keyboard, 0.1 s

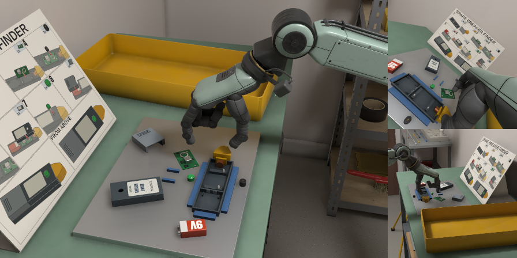R 36 531 741, -4 100 1, -99 -4 13, 43, tips 20 14 145, 19 102 149, 8 52 89, -13 48 80. Camera 600, 0 56 83, 100 0 0

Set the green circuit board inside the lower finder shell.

> a5 r1 q2 x10 index 1 -4 -5
